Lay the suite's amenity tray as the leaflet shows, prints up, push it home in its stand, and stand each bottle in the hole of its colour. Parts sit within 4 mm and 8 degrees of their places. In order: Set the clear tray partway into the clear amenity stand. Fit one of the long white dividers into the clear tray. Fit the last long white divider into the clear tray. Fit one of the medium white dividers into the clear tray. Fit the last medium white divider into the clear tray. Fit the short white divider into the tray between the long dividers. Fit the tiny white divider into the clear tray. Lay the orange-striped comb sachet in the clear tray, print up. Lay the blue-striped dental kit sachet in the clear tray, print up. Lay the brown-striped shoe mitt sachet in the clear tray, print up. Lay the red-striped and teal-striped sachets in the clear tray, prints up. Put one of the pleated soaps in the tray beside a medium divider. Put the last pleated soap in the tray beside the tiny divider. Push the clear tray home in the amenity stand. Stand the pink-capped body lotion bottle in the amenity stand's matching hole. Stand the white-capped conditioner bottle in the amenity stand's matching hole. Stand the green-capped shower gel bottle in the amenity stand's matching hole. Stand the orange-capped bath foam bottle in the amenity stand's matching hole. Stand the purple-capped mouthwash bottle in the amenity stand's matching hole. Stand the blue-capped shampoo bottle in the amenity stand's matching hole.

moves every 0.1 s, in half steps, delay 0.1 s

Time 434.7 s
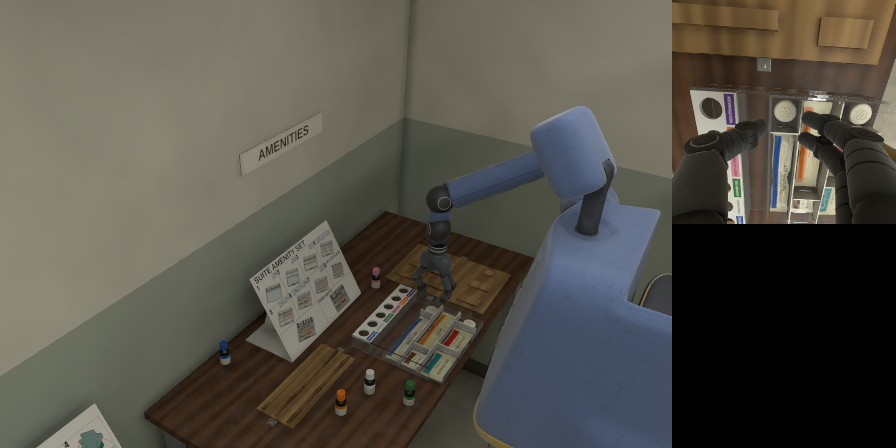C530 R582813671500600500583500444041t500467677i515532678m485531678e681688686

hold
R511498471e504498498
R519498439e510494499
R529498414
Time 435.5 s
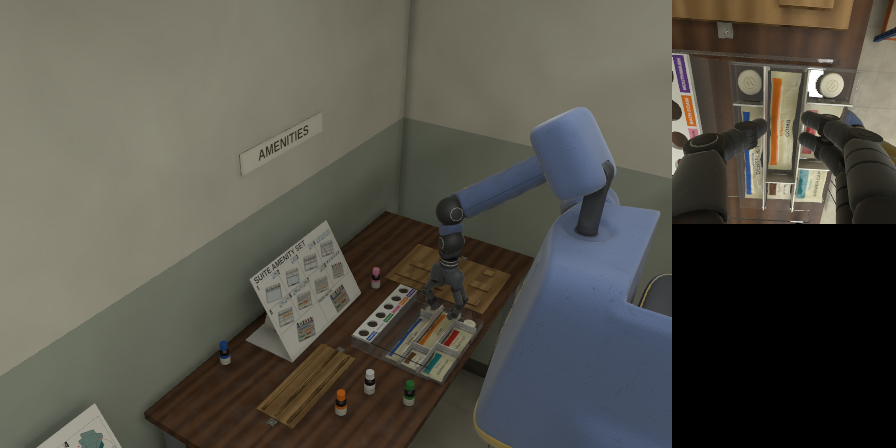C530 R590814650500600500583500444042t500467677i515532678m485531678e682689686

R537502393
R534508403502500502500
R529514416503500506500e496514500
R518522449507500513500
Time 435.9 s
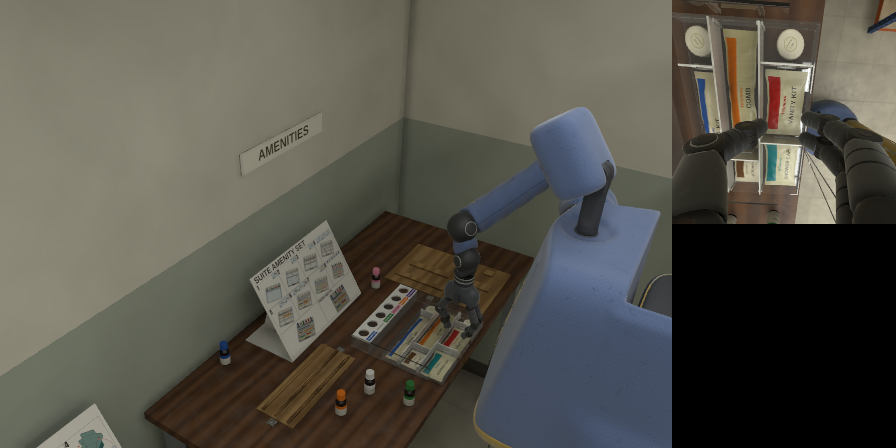C530 R598815626498600502583503445042t500467677i515532678m485531678e678694687

R508528479509500517500
R507532493511500517500
R504532496511500517500
R498528500511500517500
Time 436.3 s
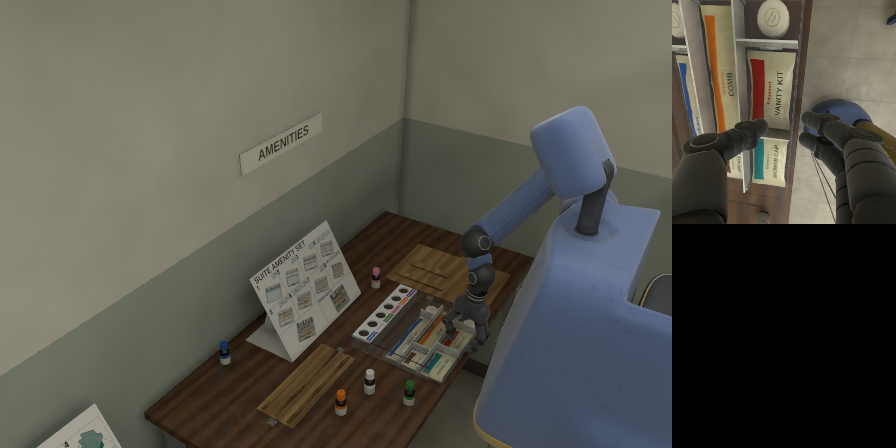C530 R600821622489599508582514445042t500467677i515532678m485532678e682696685

R494522505509500513500
R487510511505500508500
R479502514
R474496518502500504500
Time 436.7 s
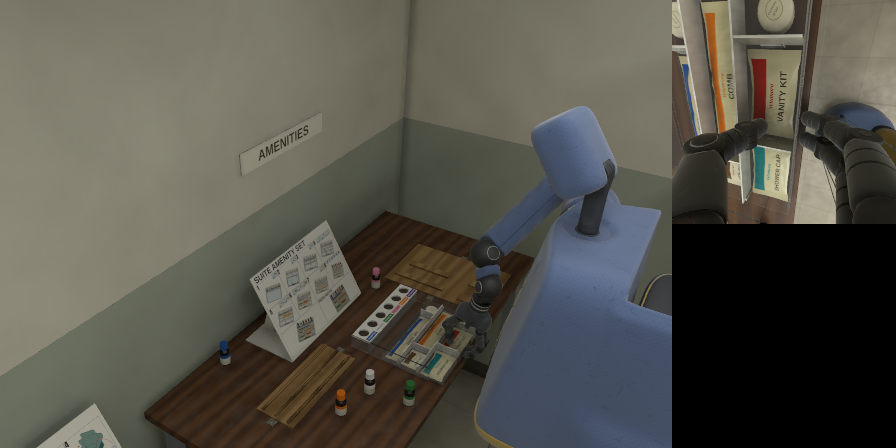C530 R598826623480597514581524446042t500467677i515532678m485532678e687699683

R470496520i500498500m500498500
R470498518i500497500m500497500
R470498518
R475498516i500496500m500496500
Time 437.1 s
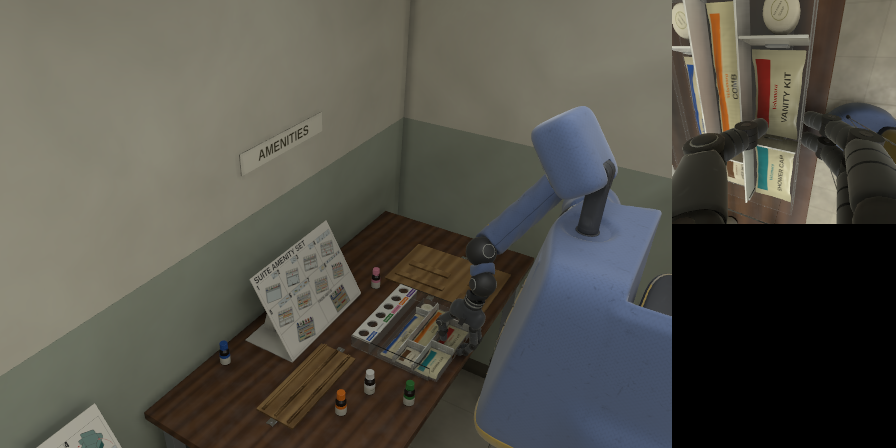C530 R593826627479597514581525446044t500467677i515534678m485534678e685699684

R481498512
R483498509i500495500m500495500
R483498509i500495499
hold
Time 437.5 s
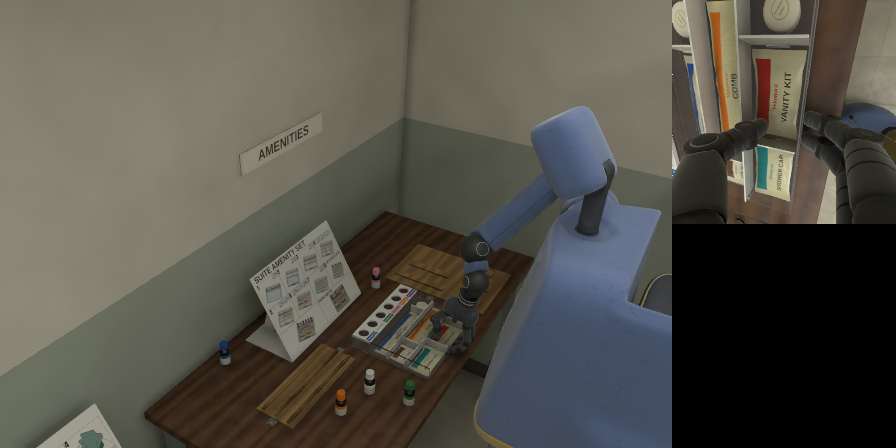C530 R589826630479597514581525446043t500467677i515533679m485533678e683699685

R494496501502500502500i500495499m500495499
R502496496
R509494493i500494499
R513494489
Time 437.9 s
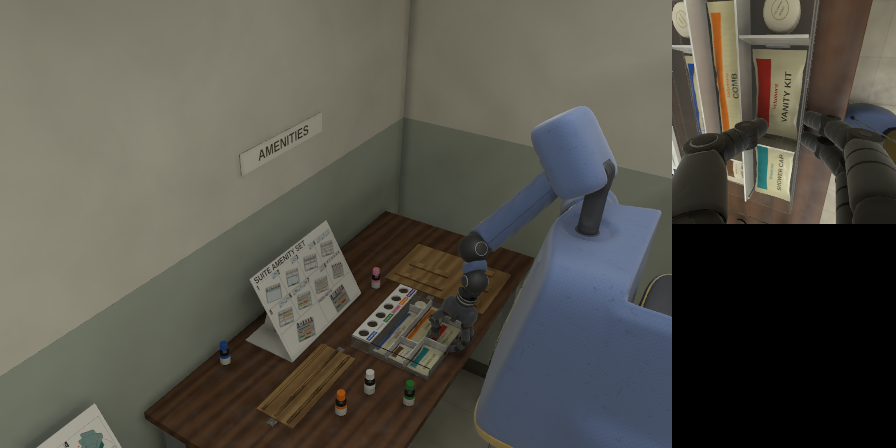C530 R589826630479597514580526446043t500467677i515533678m485532679e683699685

R513494489i500496499e516490495
Ri500501500m500501500
R502496496i500503500m500503500
hold
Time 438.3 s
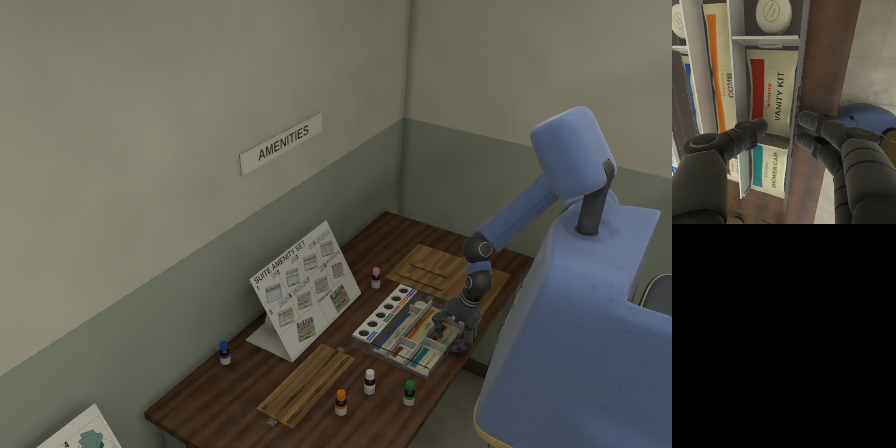C530 R591826629478597515580526447039t500467677i515529678m485529678e685698684

hold
hold
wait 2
R492498501
R483500507
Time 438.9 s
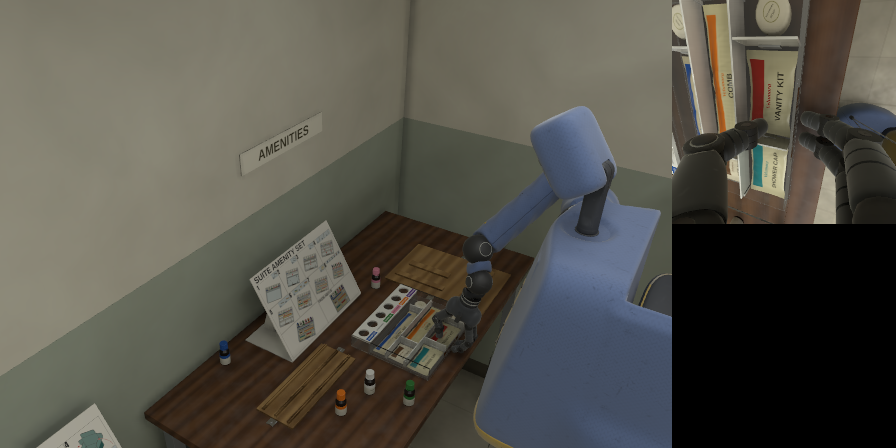C530 R591826629478597514580526446041t500467677i515531678m485531678e685698684

R479502510
R481500508
R488498505
Ri500496500m500496500
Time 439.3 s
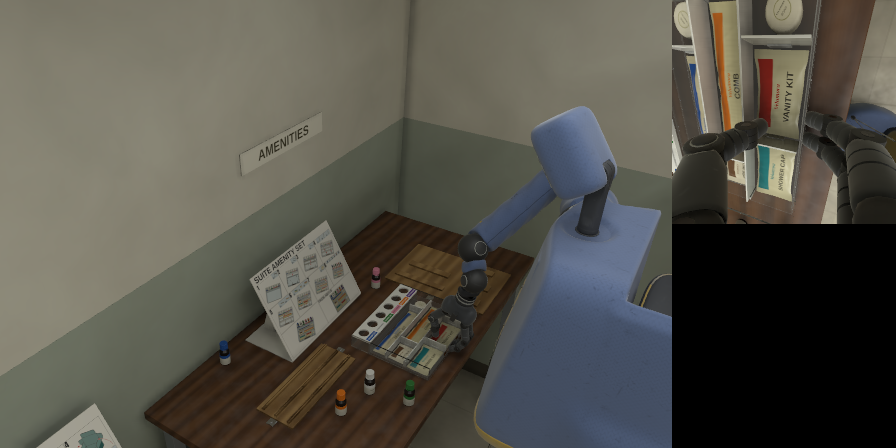C530 R588826631479597514581525446046t500467677i515536678m485536678e682698685

R500500496i500494500m500494500
R509498491i500493500m500493500
R515496487i500493500
R515494487i500495500m500495500
